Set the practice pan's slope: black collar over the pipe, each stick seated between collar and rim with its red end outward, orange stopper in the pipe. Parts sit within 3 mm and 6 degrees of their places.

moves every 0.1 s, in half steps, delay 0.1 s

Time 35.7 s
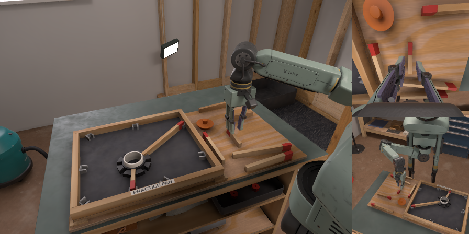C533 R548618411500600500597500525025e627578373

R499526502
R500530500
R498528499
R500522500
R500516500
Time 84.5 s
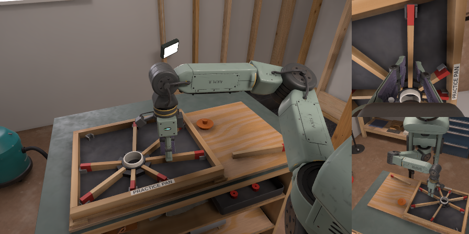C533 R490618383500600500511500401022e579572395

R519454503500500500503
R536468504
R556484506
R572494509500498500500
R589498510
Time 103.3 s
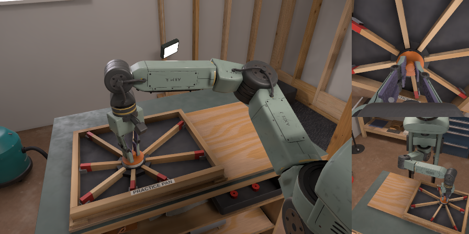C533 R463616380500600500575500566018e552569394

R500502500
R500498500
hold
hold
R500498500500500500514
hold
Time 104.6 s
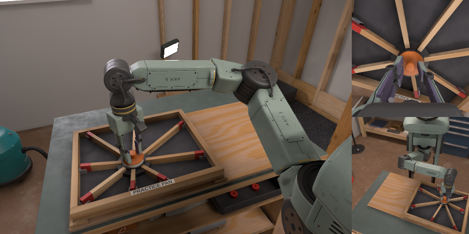C533 R463616380500600500575500566032e552569393

R500470500
R501450498
R502434494500500500540
R510424485500500500540
R516424475500500500540e499476486
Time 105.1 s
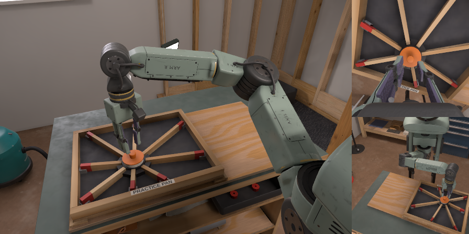C533 R464602379500600500575500566035e551563390

R524434463501500498540e498490493
R528448455501500498538
R529468454
R527486460
R518498473
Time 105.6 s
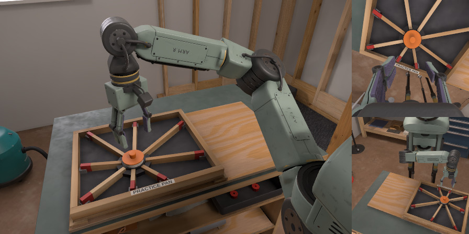C533 R471590368500600501575500566077e553560389

R510500485
R505500491
hold
hold
hold
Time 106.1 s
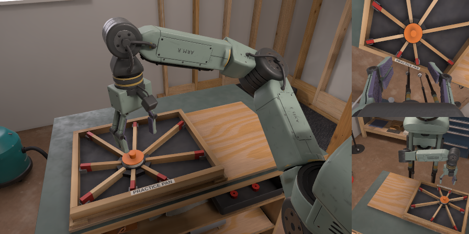C533 R473590365500600500575500566080e554559388

hold
hold
hold
hold
hold
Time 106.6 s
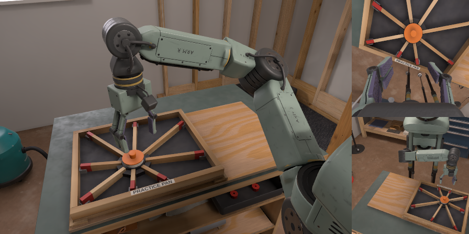C533 R473590365500600500575500566080e554559388

hold
hold
hold
hold
hold
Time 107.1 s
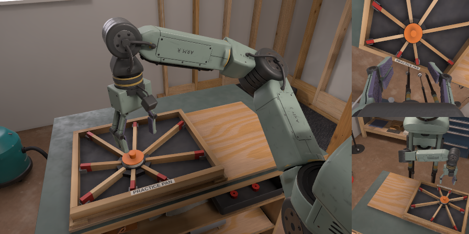C533 R473590365500600500575500566080e554559388

done
